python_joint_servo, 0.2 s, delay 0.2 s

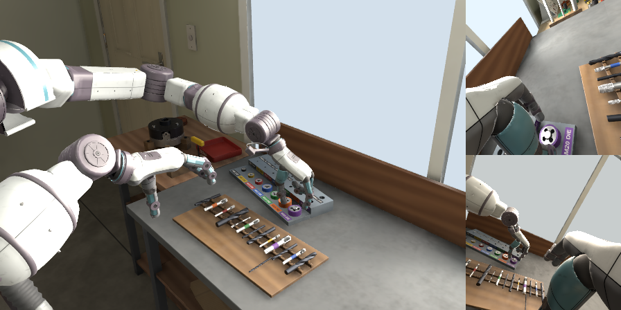R joints 93 34 -73 126 -134 53 -134, 578 162 282, 12 38 -92, 58 72 37, 119, tips 21 -14 152, 30 130 154, 6 130 154. L joints 62 73 -50 91 66 -45 18, 726 556 59, -1 -2 -100, -100 2 1, 29, tips 21 -24 153, 22 -92 155, 9 -54 92. Torso joints 475. Base. Camera 1068 -556 790, -40 81 -44, 91 42 -5
right.servo_j([1.621, 0.586, -1.279, 2.201, -2.332, 0.920, -2.340])
right.gripper.move(0.119)
right.move_thumb(0.021, -0.014, 0.152)
right.move_index(0.030, 0.130, 0.154)
right.move_middle(0.006, 0.130, 0.154)
left.servo_j([1.090, 1.270, -0.875, 1.596, 1.156, -0.793, 0.322])
left.gripper.move(0.029)
left.move_thumb(0.021, -0.024, 0.153)
left.move_index(0.022, -0.092, 0.155)
left.move_middle(0.009, -0.054, 0.092)
torso.move(0.475)
base.move(0.000, 0.000, 0.000)

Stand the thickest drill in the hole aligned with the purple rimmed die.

right.move_middle(0.006, 0.130, 0.155)
left.servo_j([0.920, 1.320, -0.673, 1.560, 1.801, -0.878, -0.182])
left.gripper.move(0.016)
left.move_thumb(0.021, -0.034, 0.153)
left.move_index(0.023, -0.081, 0.155)
left.move_middle(0.009, -0.055, 0.092)
